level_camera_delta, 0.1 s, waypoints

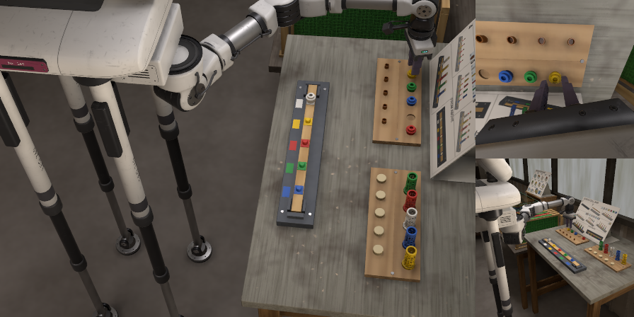R 387 1420 1430, -1 100 0, -10 0 100, 27. Base. Camera 2352, -6 78 62, 100 7 0

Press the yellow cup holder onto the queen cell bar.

R500511501 B500500500
